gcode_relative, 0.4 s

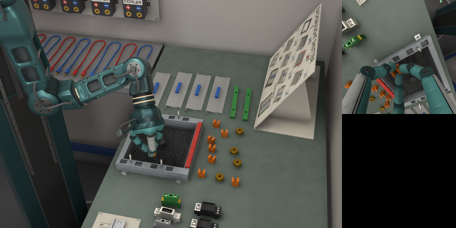R 304 211 104, 0 0 -100, -92 39 0, 11, tips 0 -16 152, 8 5 150, -13 8 152. Base. Camera 1073 -274 1022, -61 45 -66, 62 78 -4

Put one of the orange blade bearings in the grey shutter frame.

G91 G1 X4.7 Y0.5 Z-35.3 A0.0 B0.0 C0.0 S0.0
